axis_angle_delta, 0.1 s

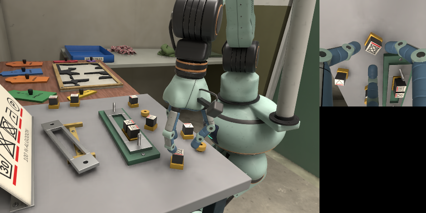R 299 380 67, 0 0 -100, 96 -28 0, 45, tips 0 -31 147, 26 15 147, -26 15 147. Base. Camera 443 774 323, -20 -90 -39, -98 19 8

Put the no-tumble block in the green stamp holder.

position: 0.0 0.0 -0.4; gripper: 4.5; thumb: 0.0 0.0 0.0; index: 0.1 0.0 0.0; middle: 0.0 0.0 0.0
base: 0.0 0.0 0.0
